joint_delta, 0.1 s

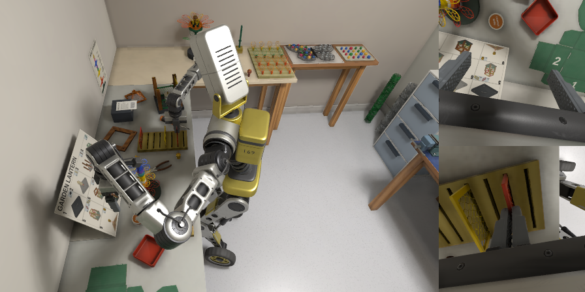R joints 80 51 -96 127 77 -83 -31, 331 -165 876, 0 0 -100, -95 -32 0, 4. L joints 144 78 -113 107 -71 115 -130, 335 396 1139, 0 0 -100, -33 94 0, 110. Torso joints 408. Base. Camera -47 785 1925, 9 -65 -76, -98 -20 5

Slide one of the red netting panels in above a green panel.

R510502508505514491501496 B500500500
